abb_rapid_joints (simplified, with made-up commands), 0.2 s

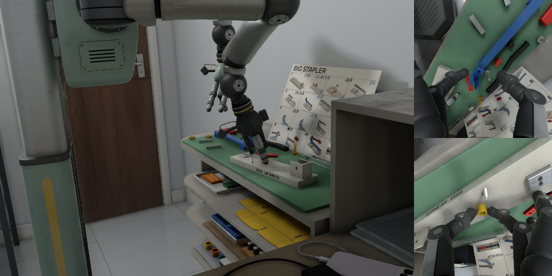R joints 89 10 -117 107 -67 -29 108, 477 -26 830, 34 -2 -94, 20 98 5, 17, tips 0 -20 145, 23 80 144, 0 15 147, -23 80 144. L joints 110 41 -118 121 -73 1 31, 458 213 953, 5 6 -100, 72 68 8, 44, tips 0 31 145, 23 -101 131, 0 -31 147, -23 -101 131. Torso joints 761. Base. Camera 30 -1125 1203, 24 94 -25, 96 -26 -6
T_ROB_R: MoveAbsJ [88.8,9.9,-117.4,107.0,-67.1,-29.0,108.2], v10, fine, tool0;
T_ROB_R: g_MoveTo 16.9;
T_ROB_R: Set_thumb [0.0,-20.0,145.3];
T_ROB_R: Set_index [23.0,80.3,143.7];
T_ROB_R: Set_middle [0.0,14.6,147.1];
T_ROB_R: Set_ring [-23.0,80.3,143.6];
T_ROB_L: MoveAbsJ [109.7,40.7,-117.8,121.1,-72.7,1.4,30.9], v10, fine, tool0;
T_ROB_L: g_MoveTo 44.4;
T_ROB_L: Set_thumb [0.0,31.5,145.2];
T_ROB_L: Set_index [23.0,-100.8,130.9];
T_ROB_L: Set_middle [0.0,-30.7,146.6];
T_ROB_L: Set_ring [-23.0,-100.8,130.8];
Set_torso [761.2];
Set_base [0.0,0.0,0.0];

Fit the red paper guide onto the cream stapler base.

T_ROB_R: MoveAbsJ [90.9,11.3,-116.3,109.9,-68.9,-27.3,109.2], v100, fine, tool0;
T_ROB_R: g_MoveTo 26.4;
T_ROB_R: Set_thumb [0.0,-24.0,145.3];
T_ROB_R: Set_index [23.0,94.3,135.7];
T_ROB_R: Set_middle [0.0,20.2,147.1];
T_ROB_R: Set_ring [-23.0,97.3,133.6];
T_ROB_L: MoveAbsJ [110.4,32.8,-119.0,117.8,-71.5,1.3,51.7], v200, fine, tool0;
T_ROB_L: g_MoveTo 66.9;
T_ROB_L: Set_thumb [0.0,44.5,145.2];
T_ROB_L: Set_index [23.0,-103.4,128.3];
T_ROB_L: Set_middle [0.0,-42.7,146.6];
T_ROB_L: Set_ring [-23.0,-103.4,128.3];
